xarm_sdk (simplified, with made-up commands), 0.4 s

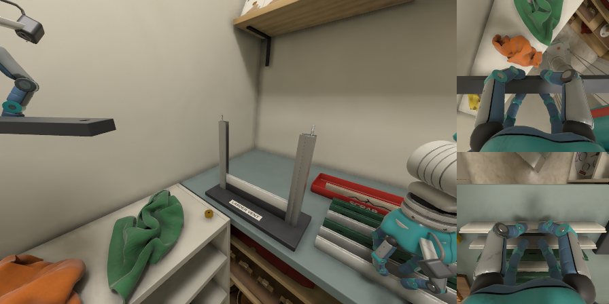R 290 -368 53, 0 1 -100, 99 -15 0, 28, tips 0 -21 123, 21 0 123, 0 21 123, -20 0 123. L 383 217 338, 1 -1 -100, 44 -90 1, 37, tips 0 25 122, 25 0 122, 0 -25 122, -24 0 122. Base. Head -12 21. Camera 167 -19 365, 91 -19 -36, -20 -98 0
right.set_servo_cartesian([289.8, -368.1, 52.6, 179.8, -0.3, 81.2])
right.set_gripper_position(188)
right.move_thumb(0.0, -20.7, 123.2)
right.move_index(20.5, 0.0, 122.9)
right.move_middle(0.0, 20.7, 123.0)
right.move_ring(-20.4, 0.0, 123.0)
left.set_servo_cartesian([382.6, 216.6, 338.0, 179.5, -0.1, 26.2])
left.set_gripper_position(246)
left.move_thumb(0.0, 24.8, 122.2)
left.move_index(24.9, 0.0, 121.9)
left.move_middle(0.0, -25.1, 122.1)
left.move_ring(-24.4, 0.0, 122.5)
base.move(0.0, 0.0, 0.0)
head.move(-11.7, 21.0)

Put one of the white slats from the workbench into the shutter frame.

right.set_servo_cartesian([289.9, -369.6, 31.4, 179.8, -0.3, 81.2])
right.set_gripper_position(137)
right.move_thumb(0.0, -15.7, 123.2)
right.move_index(16.5, 0.0, 122.9)
right.move_middle(0.0, 15.7, 123.0)
right.move_ring(-15.4, 0.0, 123.0)
left.set_servo_cartesian([382.7, 216.5, 338.5, 179.5, -0.1, 26.2])
left.set_gripper_position(146)
left.move_thumb(-1.0, 3.8, 112.1)
left.move_index(1.9, 7.0, 110.9)
left.move_middle(-7.0, -1.1, 110.1)
left.move_ring(5.6, 7.0, 105.5)
